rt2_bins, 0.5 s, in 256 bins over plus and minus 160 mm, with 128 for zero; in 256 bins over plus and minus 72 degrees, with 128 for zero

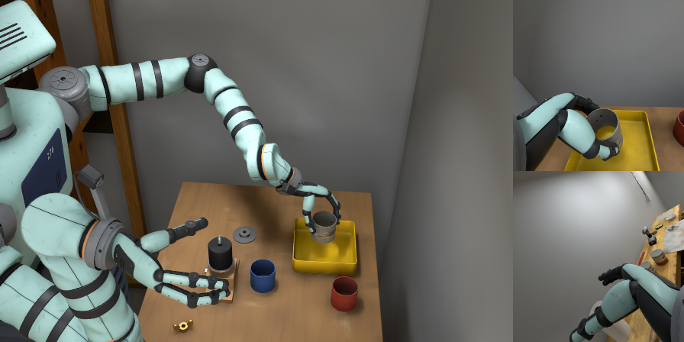R 475 -348 461, 92 38 -7, 37 -92 -13, 81, tips 13 -10 103, 18 89 104, 3 90 105. L 638 130 85, 28 -39 -88, -81 -58 0, 47, tips 13 -9 104, 20 -68 105, 6 -69 105. Base. Camera 578 -835 965, -7 79 -61, 100 9 -1

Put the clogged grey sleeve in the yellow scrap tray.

0 128 128 128 128 128 128 0 128 128 128 128 128 128 128 128 128 128 128 98 128 128 128 153 128 128 128 128 128 128 128 128 128 128 128 128
